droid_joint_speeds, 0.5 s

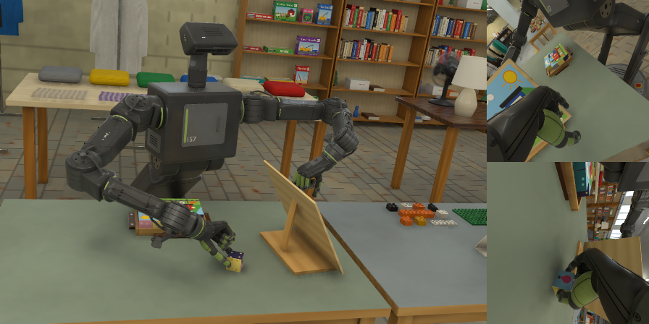R joints 64 48 -78 85 129 -57 -139, 502 -119 26, 50 53 -69, -74 67 -2, 23, tips 15 20 124, 15 71 126, 6 43 72, -10 40 64, -22 39 58. L joints 95 73 -99 110 126 -76 -78, 349 262 105, -1 0 -100, 33 94 0, 34, tips 15 -13 125, 15 -80 125, 6 -43 74, -9 -41 65, -22 -39 60. Torso joints 320. Base. Camera 1542 -832 742, -78 54 -33, 54 84 11

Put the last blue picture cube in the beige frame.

[0.54, -0.62, -0.35, -0.63, -0.20, -0.75, 0.92, 0.92, 0.000, 0.000, 0.000, 0.000, 0.000, 0.000, 0.000, 0.000, 0.000, 0.000, 0.000, 0.000, 0.000, 0.000, 0.000, 0.00, 0.00, 0.00, 0.00, 0.00, 0.00, 0.00, 0.65, 0.000, 0.000, 0.000, 0.000, 0.000, 0.000, 0.000, 0.000, 0.000, 0.000, 0.000, 0.000, 0.000, 0.000, 0.000, 0.000, 0.000, 0.000, 0.000]
